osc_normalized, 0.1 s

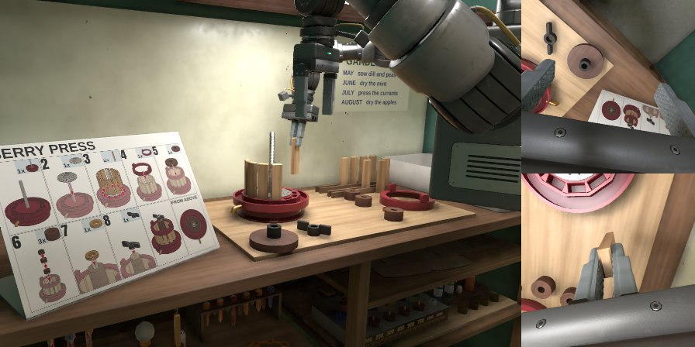R 626 -290 1005, 2 24 -97, 99 -10 -1, 11. L 363 134 1132, 0 0 -100, 0 100 0, 110. Base. Camera 14 876 1169, 53 -83 -20, -84 -54 2

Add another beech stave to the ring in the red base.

[0.046, 0.139, 0.003, -0.002, 0.003, 0.047, 1.00, 0.000, 0.000, 0.000, 0.000, 0.000, 0.000, -1.00, 0.000, 0.000, 0.000]
